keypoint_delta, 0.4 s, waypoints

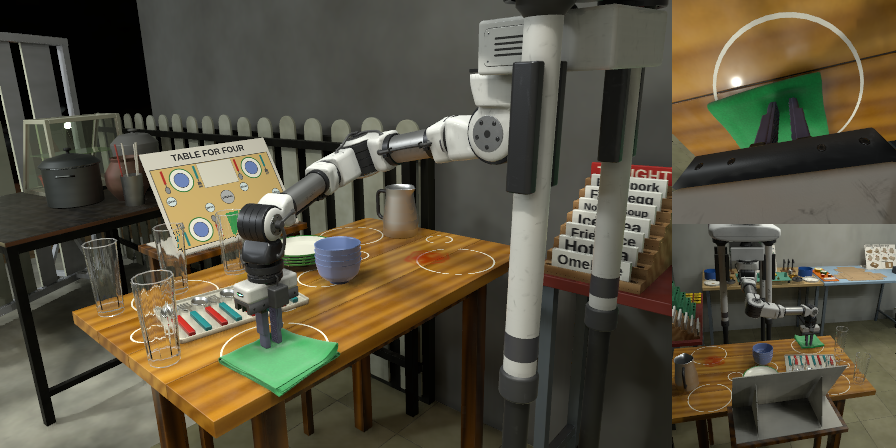R -145 458 885, 0 100 0, 71 0 70, 16. Base. Camera 1216, -1 27 96, 100 5 0

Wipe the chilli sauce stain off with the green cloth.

R457507535500500498500500498 B500500500
